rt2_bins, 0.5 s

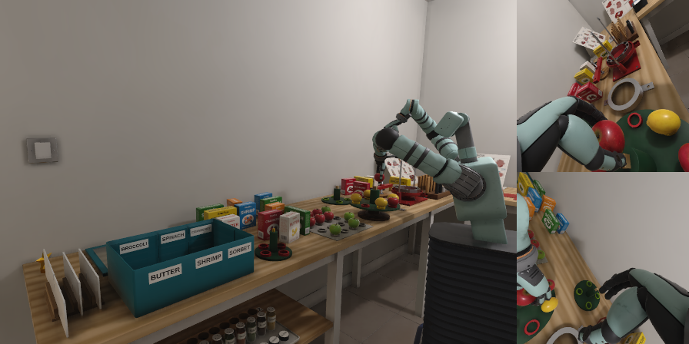R 452 -199 413, 0 0 -100, 100 0 0, 55, tips 13 5 104, 18 73 105, 3 73 105. L 465 -100 218, 0 1 -100, -33 95 1, 45, tips 13 -8 105, 18 -65 105, 3 -66 105. Base. Camera 103 1594 479, 56 -82 -15, -83 -56 1

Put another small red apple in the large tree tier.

0 128 127 128 128 128 128 77 128 128 128 128 128 128 128 128 128 122 70 68 129 128 117 160 128 128 128 128 128 128 128 128 128 128 128 128
